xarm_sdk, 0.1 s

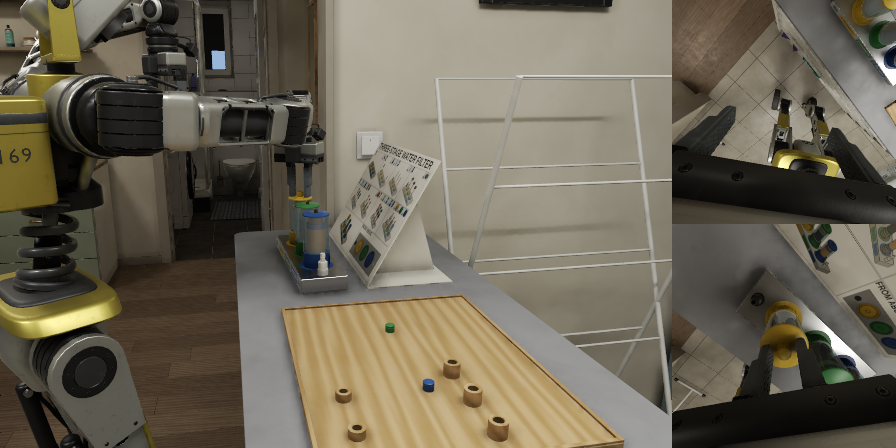R 556 2 163, 1 -1 -100, 40 -91 1, 28. L 320 180 361, 0 0 -100, 0 -100 0, 110. Base. Camera -294 -958 414, 69 68 -25, 70 -71 0
right.set_servo_cartesian([555.8, 1.9, 162.7, 179.6, -0.2, 23.9])
right.set_gripper_position(215)
left.set_servo_cartesian([320.2, 179.8, 360.9, 180.0, 0.0, 0.0])
left.set_gripper_position(850)
base.move(0.0, 0.0, 0.0)

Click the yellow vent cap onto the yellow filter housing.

right.set_servo_cartesian([555.8, 1.9, 172.7, 179.6, -0.1, 23.9])
left.set_servo_cartesian([320.5, 179.6, 360.9, 180.0, 0.0, 0.0])
